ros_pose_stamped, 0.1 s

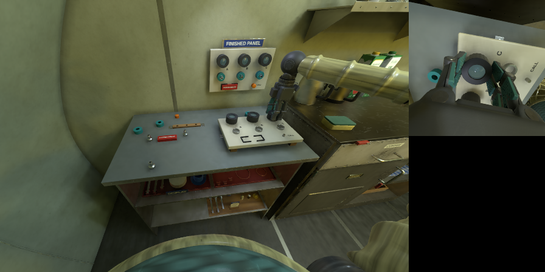R 682 -446 79, 0 0 -100, -99 13 0, 55. Base. Head -8 40. Camera 134 -13 438, 76 -10 -64, -14 -99 0
pose: {position: {x: 0.6819, y: -0.4461, z: 0.0791}, orientation: {x: 0.661, y: -0.751, z: -0.002, w: 0.001}}
gripper: {position: 0.0548}
base: {forward: 0.0000, left: 0.0000, turn_left: 0.000}
head: {pan: -0.138, tilt: 0.700}

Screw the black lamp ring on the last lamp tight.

pose: {position: {x: 0.6822, y: -0.4458, z: 0.0796}, orientation: {x: 0.641, y: -0.768, z: -0.002, w: 0.000}}
gripper: {position: 0.0503}
